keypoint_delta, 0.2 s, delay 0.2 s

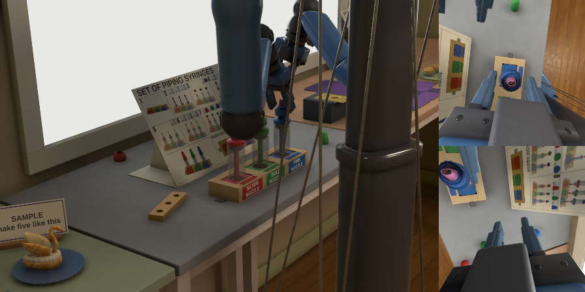R 155 477 1932, -35 93 8, -79 -34 51, 34. L 153 512 1811, 29 90 33, 76 0 -65, 52. Base. Camera 1554, -1 33 95, 100 3 0

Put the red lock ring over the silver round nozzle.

R500500500 L469449506504500499493499505 B500500500
